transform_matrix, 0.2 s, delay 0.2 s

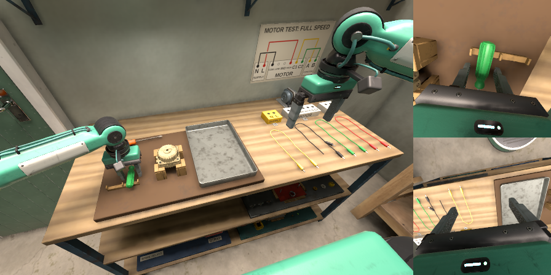R 423 -392 301, 0 0 -100, 0 100 0, 110. L 570 155 42, -5 0 -100, 1 100 -1, 50. Base. Camera 135 -23 580, 71 -19 -68, -26 -97 0
right matrix: -1.000 -0.001 -0.002 0.423 -0.001 1.000 0.002 -0.392 0.002 0.002 -1.000 0.301; gripper: 0.110
left matrix: -0.998 0.011 -0.055 0.570 0.011 1.000 -0.005 0.155 0.055 -0.005 -0.998 0.042; gripper: 0.050
base: 0.000 0.000 0.000

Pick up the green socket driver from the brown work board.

right matrix: -1.000 0.000 -0.001 0.423 -0.001 1.000 0.001 -0.393 0.001 0.001 -1.000 0.301
left matrix: -0.998 0.011 -0.057 0.571 0.011 1.000 -0.003 0.155 0.057 -0.003 -0.998 0.042; gripper: 0.000
